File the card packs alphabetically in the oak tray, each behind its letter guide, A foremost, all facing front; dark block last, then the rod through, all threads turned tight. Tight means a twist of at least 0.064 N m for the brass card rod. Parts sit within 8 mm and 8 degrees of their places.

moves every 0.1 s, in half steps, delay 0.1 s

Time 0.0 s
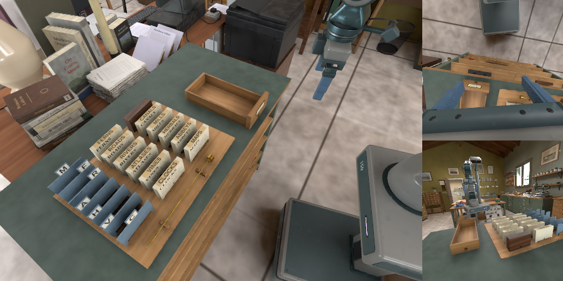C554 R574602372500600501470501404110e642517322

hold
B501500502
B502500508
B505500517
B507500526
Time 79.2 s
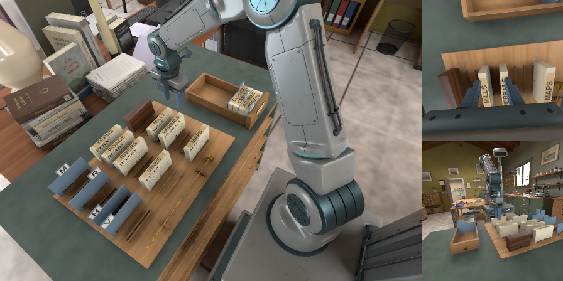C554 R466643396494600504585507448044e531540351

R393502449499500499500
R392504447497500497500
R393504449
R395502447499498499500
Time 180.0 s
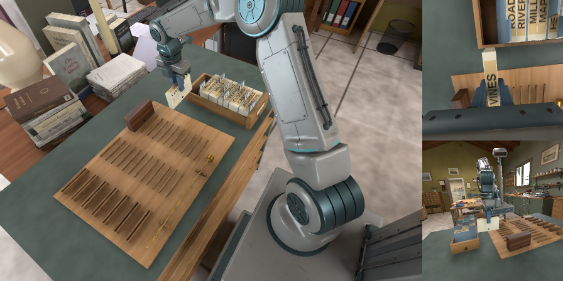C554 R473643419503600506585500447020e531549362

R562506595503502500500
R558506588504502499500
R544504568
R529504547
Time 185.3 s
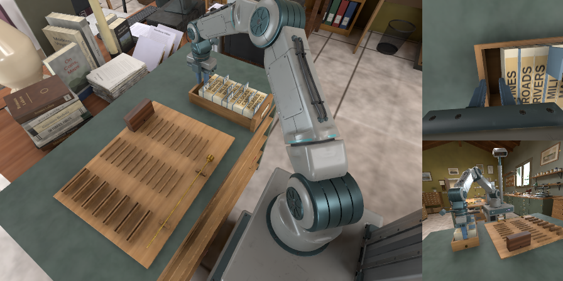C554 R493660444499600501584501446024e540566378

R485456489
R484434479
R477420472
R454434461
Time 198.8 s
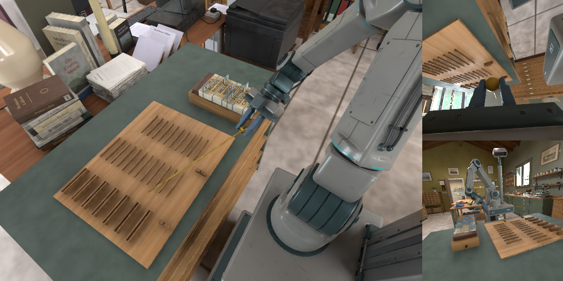C554 R529641363441570460558501418024e586531339

R600500520500540500500
R601502516500540500500
R603504509500538500500
R605506502500538500500
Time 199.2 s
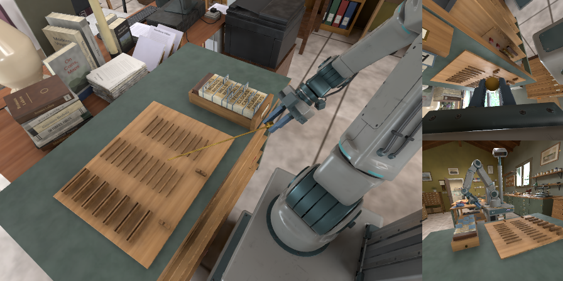C554 R550641367432570478533501405024e593529329

R607508492500540500500
R608510482500540500500
R607512475497538500500
R606514471497536500500
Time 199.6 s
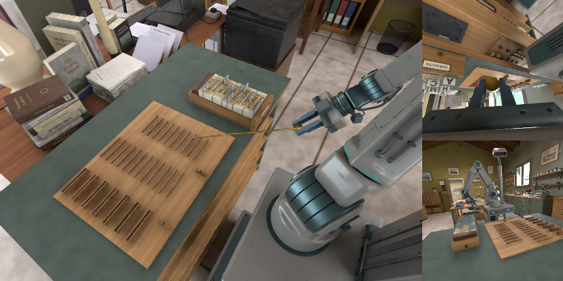C554 R572643365429570498505501400024e598528321

R605514466500536500500
R605514464500536500500e536512456
R605516461500536500500e534514463
R606518462500536500500
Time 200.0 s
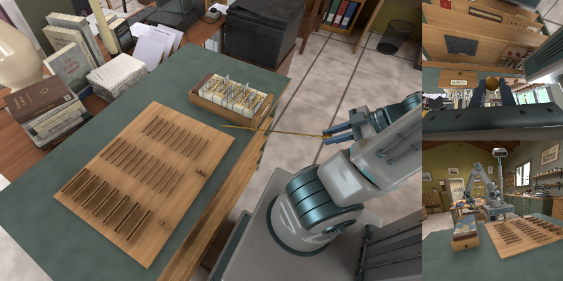C554 R595646358430570516479501402024e605530313

R606522465500536500500
R599540472500534500500
R589562481500530500500
R567580496497524500500
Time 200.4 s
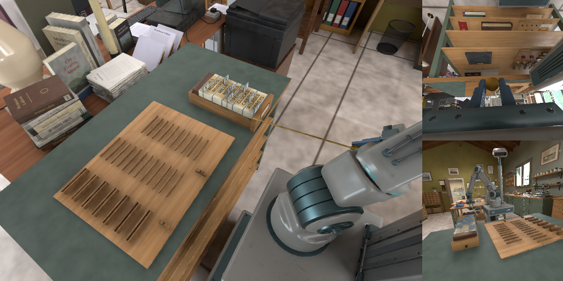C554 R616652352436570533455501411024e614534307

R542592508499516499500e574566513
R521584514500508500500e561560520
R508564515e543548515
R501536510
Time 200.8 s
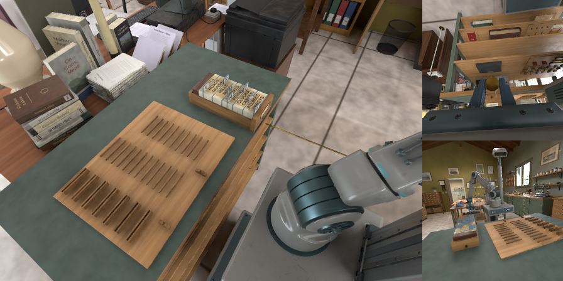C554 R624669353440570539446500416024e629547309

hold
hold
R499498499500500500500
hold
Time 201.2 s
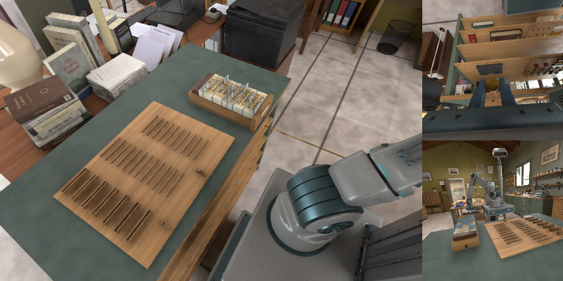C554 R624672354440570539446500416024e632551310

R500502500503500503500
R501504504504500507500e513514505
R501506504507500510500e517520506
R501506504505500509500
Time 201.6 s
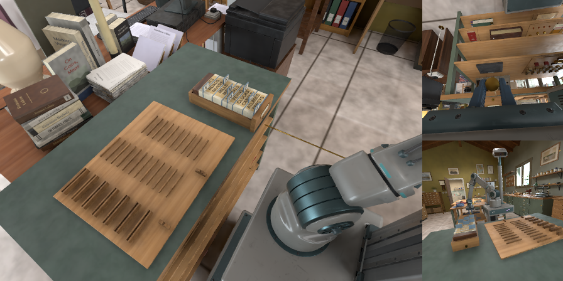C554 R624673354438568540446500416024e633552310

R501506501505500506500
hold
hold
hold
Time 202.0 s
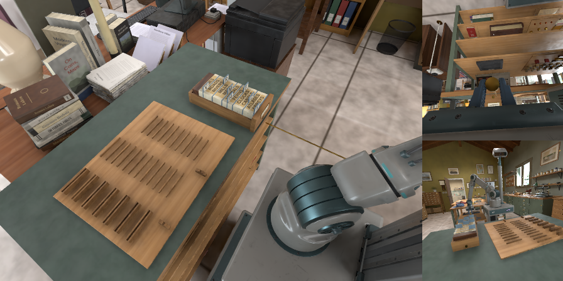C554 R624674355436564542446501416024e635555310

R501498510
R502500520
R503500524
R503500521
R499500514
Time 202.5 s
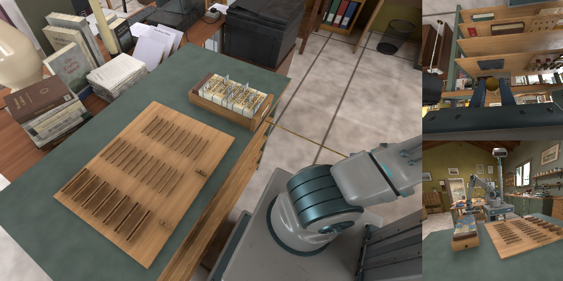C554 R625674358436564541446501416024e635556312

R494500508
R490498507
R485498508
R484500509
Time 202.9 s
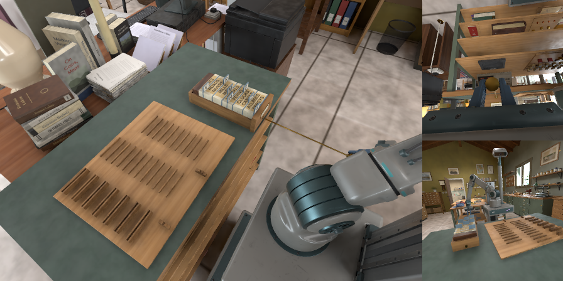C554 R624674360436564542446501416024e635556313

R487500509
R487498509
R485498508
hold
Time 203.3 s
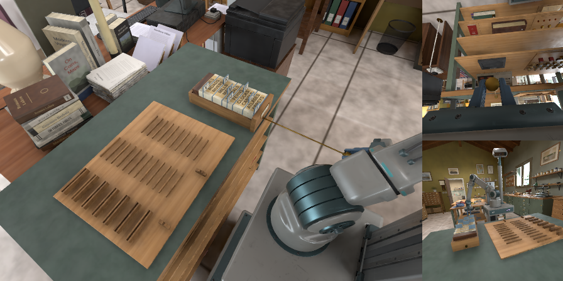C554 R621674362436564542446501416024e635555314

hold
hold
R493498507500500503508
R484498512503500506500
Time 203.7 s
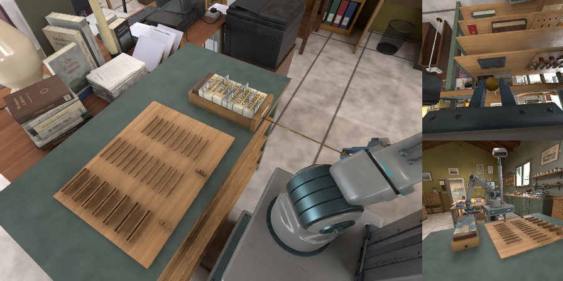C554 R620674363436564542446501416024e635555314

R471498519505500509500
R462500524508500512500
R450498532509500513500
R443498539512500516500
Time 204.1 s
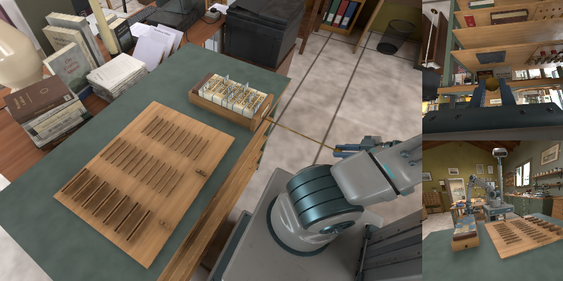C554 R613674367432558544446500416024e636557315

R433498542513500520500
R427496548515500522500
R420496552516500523500
R417496554517500525500
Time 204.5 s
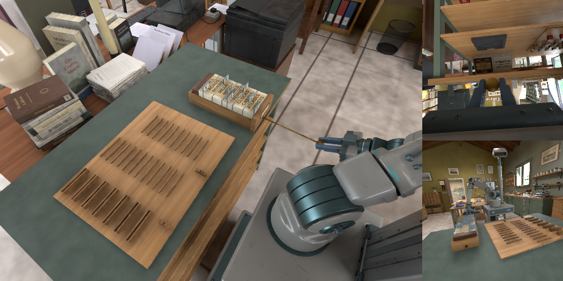C554 R599673376424544549446500416024e640564316

R417496554516500526500
R417496554516500526500
R417498554516500523500
R420498552516500523500
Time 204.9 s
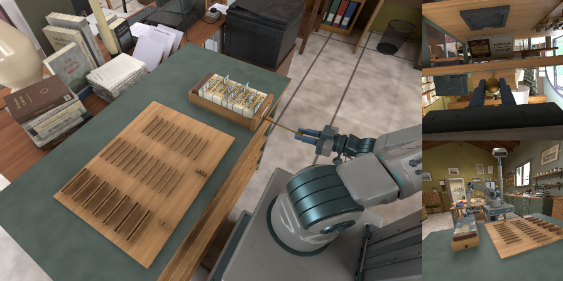C554 R582672387418523552446500416024e646578320

R424500548515500522500e522596515
R430500545513500520500e523602501
R440498538511500517500e519600491
R448498532509500513500e509590498
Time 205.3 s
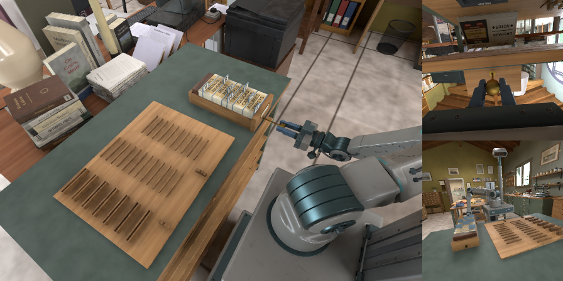C554 R567672397416505554446500416024e651598323

R458500525505500509500e507564502
R467502520e501542504
R475502514e498524507
R481502509e498514507
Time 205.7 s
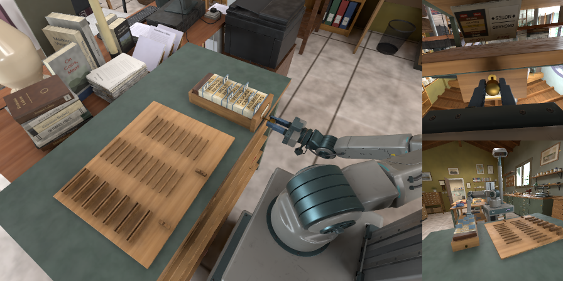C554 R559671402416498554446500416024e652612323

Re500504503
R494502500499498499513
R499502499
R499502499
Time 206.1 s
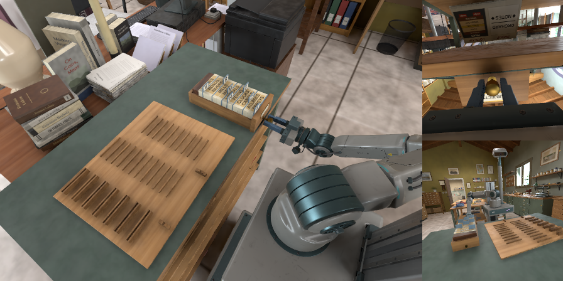C554 R557672403416499554446500416038e652614324

hold
hold
hold
R515500492
R526500487503502500500
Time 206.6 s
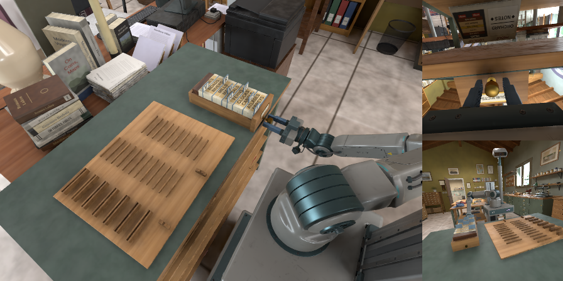C554 R557672403416499553447500416037e652613324

R523500490
R507500496500500500500
R500500500
hold
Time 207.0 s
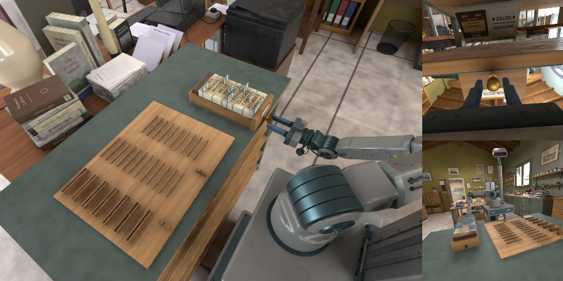C554 R561672401416499554446501416037e653612322

hold
R500500500500500500497
hold
hold
R500500500500500500497
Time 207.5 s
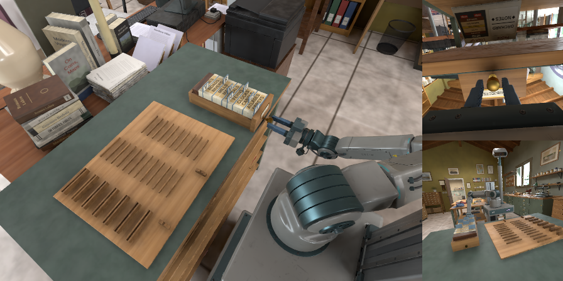C554 R561672401416499554446500416034e652612322

hold
R500500500500500500497
hold
R500500500500500500497
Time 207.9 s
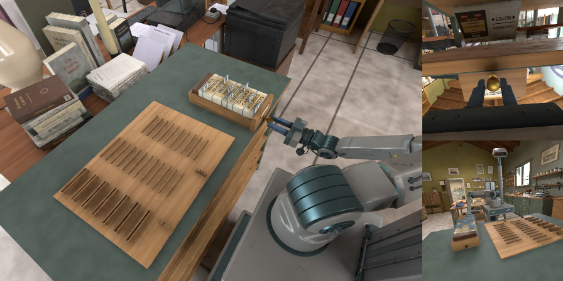C554 R561672401416499554446500416028e652612322

hold
R500500500500500500497
hold
R500500500500500500497
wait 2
R497500500
R493500504
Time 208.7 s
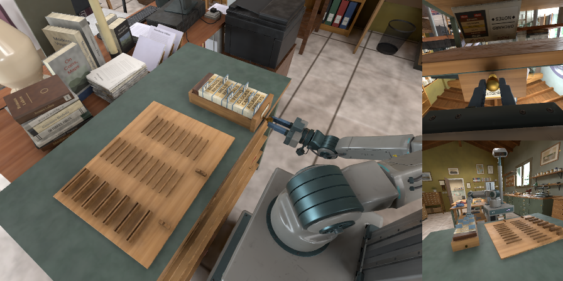C554 R561672401416499554446500416024e652612322

R487500506
R487500509e506552468
R488498508e507554461
R490498507e502542476
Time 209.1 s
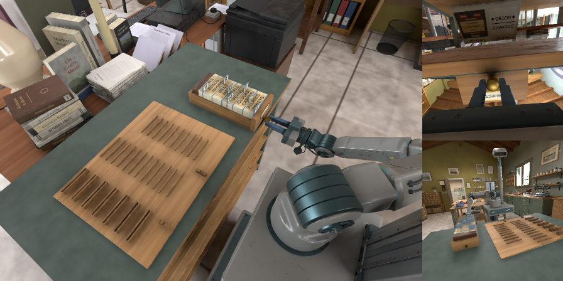C554 R559672403416499554446500416024e653616320

R490500507481500512500e499512501
R493500504445500537500e496488520
R496500501417498554500e491462543
R497500503407498561500e487442560
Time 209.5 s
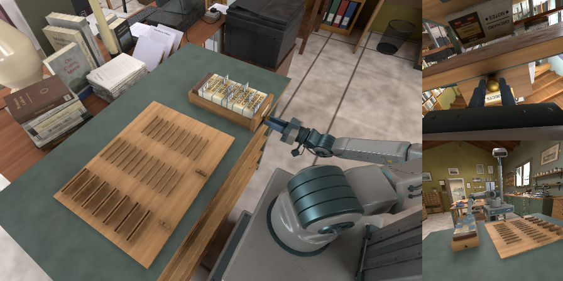C554 R558672403416499555448471419024e653620318

R498500504407500561500
R498500504407500561500
R501502504405500562500
R501502504405498562500
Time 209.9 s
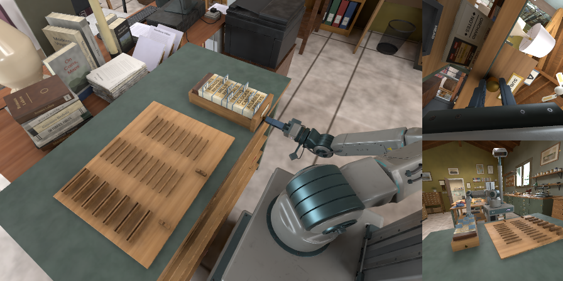C554 R558671403416498554476412459024e650609329

R501502504404500561500
R501504504404500561500
R501504504404500561500
R501504504405500562500
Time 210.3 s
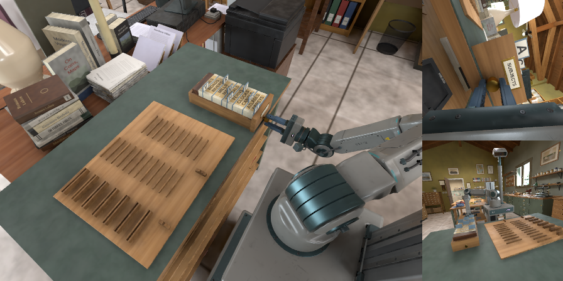C554 R557671403416498554518405525024e646602337

R501506504405500559500
R501506504405500559500e482482528
R503504503404500561500
R501504501405500562500
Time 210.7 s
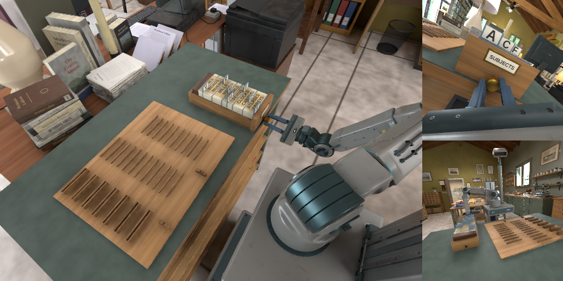C554 R557671403416498554549455575024e642597344

R501502501405500562500
R503502503405500562500
R503502503405500559500e485486516
R503502503405500559500
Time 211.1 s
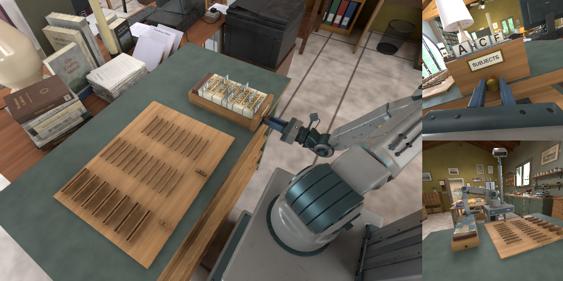C554 R557671403416498554550533580024e638594349

R503502503405500562500
R504502504405500562500
R506502503407500561500
R506502503405502559500e488490511
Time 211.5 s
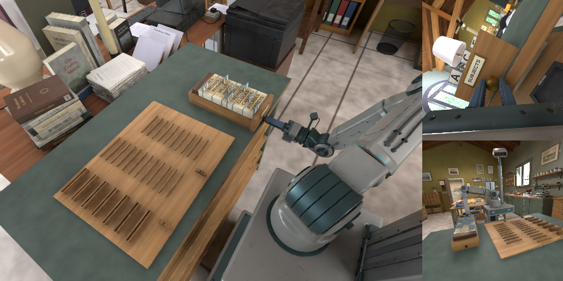C554 R557671403415498553521590537024e635592352

R506504503404502561500
R506504503404500561500
R506504503405500562500
R506504503407500561500
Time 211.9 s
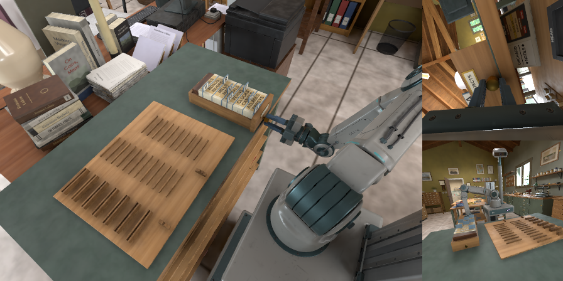C554 R557671403415498553480594472024e632590355

R506504503405500559500e491494508
R506504503404500561500
R504502502424502548500
R504502502461502525500
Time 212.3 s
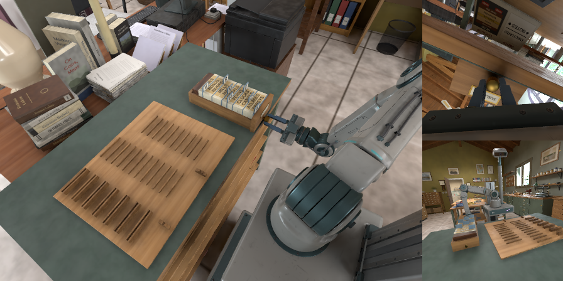C554 R557671403415498553451542424024e630589358

hold
hold
hold
R504502502538502473509
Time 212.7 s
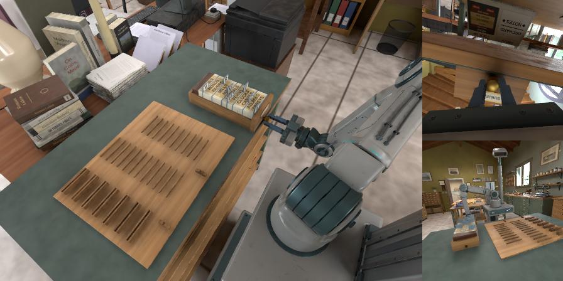C554 R557671403416498554449531420024e629589358

R504502502575502448500
R504502502595502435500e512504489
R500498500598500435500
R500500500596500436500e515508486
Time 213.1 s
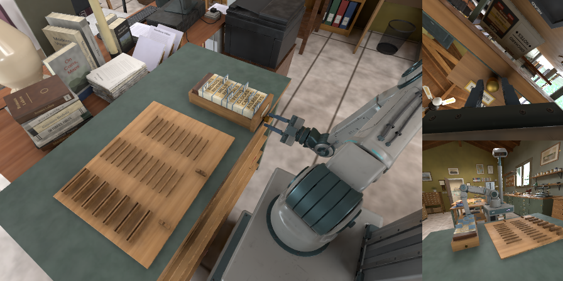C554 R558672403416499554467580450033e630589357

R500500500596500436500
R500500500596502436500e516508482
R499500501596502436500
R500500500596500436500e515510484
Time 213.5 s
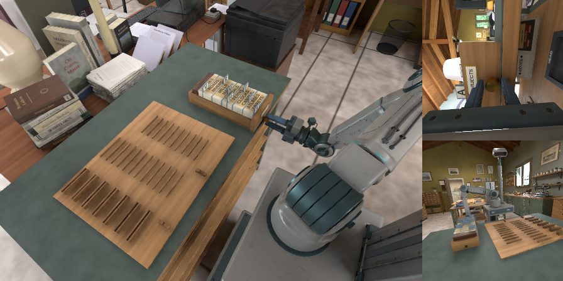C554 R558672403416499554509598516033e633590354

R500500500596500436500
R500500500596500436500
R499500499596500436500e516510479
R499500499595500435500
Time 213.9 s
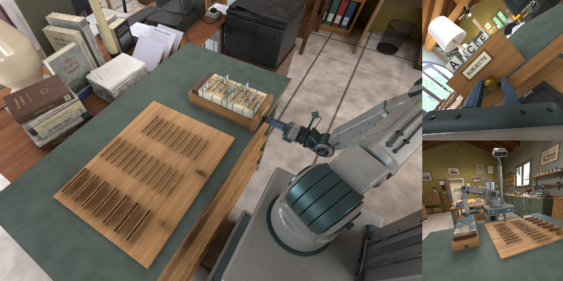C554 R557672404416499554545553572033e636592351

R501500499596502436500
R500498500596500436500e520516474
R500500500596500436500
R500500500596500436500
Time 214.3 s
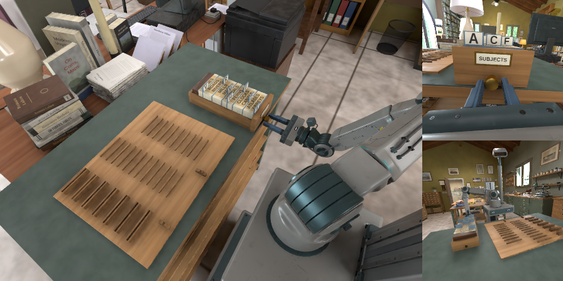C554 R558672404416499554553474581033e640595347

R497500500596500436500
R500500500596500436500
R499500499596500436500e521524467
R500500500596502436500
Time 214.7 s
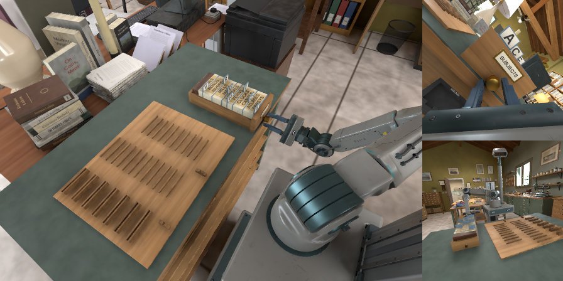C554 R558672404416499554526412539033e643598342

R499500499596500436500
R499500499596500436500
R500500500596500436500
R500500500596502436500e519542456
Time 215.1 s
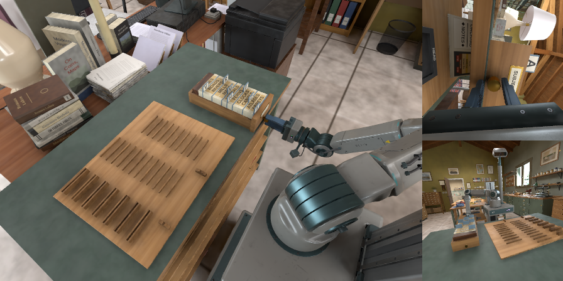C554 R557672403416498554483406471033e648604335

R499500499596500436500
R499498499596500436500
R500498500589500440497
R500500500554502464500
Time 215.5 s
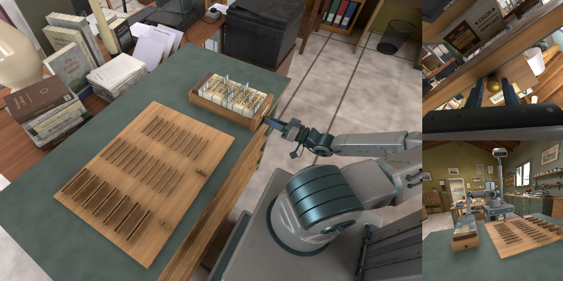C554 R557672403416499554451460423033e651612326

R500500500509500495500
R500500500459500526497
R500500500424500550500
R500502500407500561497
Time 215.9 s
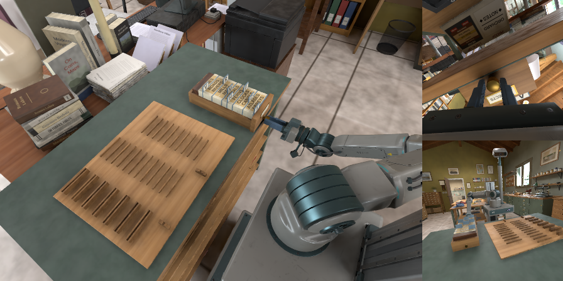C554 R558672403416499554452457424027e652614324

R501500501404500564500
R503500503405500562497
R503502503405500562500
R503502503404500564497
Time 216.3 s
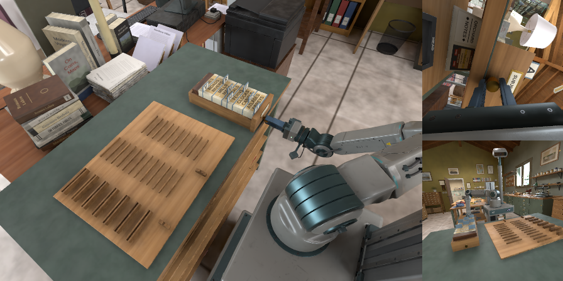C554 R557671403416499554485405474025e649606333

R503504503404500564500
R503504503405500562500
R503504503404498561500
R503504503402498562500e482480528
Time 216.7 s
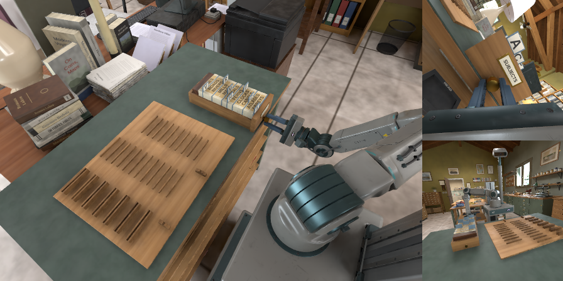C554 R557671403416498554528413540025e644599340

R503504503402500562500
R501504501405502562500
R503502500405500562500
R503502500404500564500
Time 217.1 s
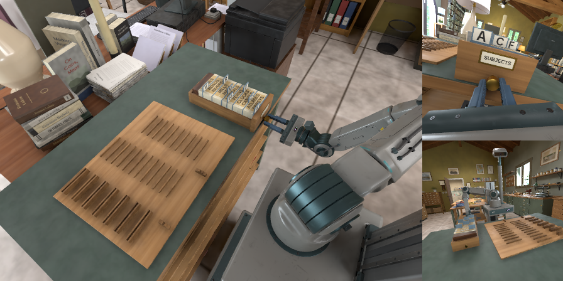C554 R557672403416499554553476581024e640595346

R501502501404500564497e486488518
R503502503404500564500
R503502503405500562500
R503502503405500562500
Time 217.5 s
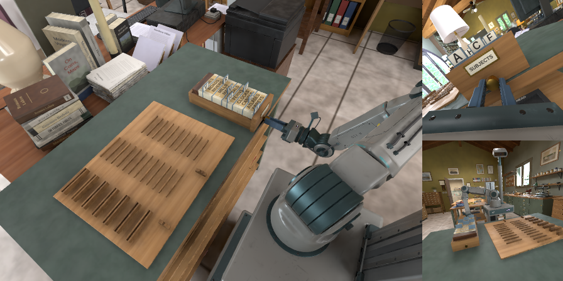C554 R557672403416498554544555571024e637593350

R506502503402500562500e487490515
R506502503402500562500
R506502503404502561500
R504504504405502562500
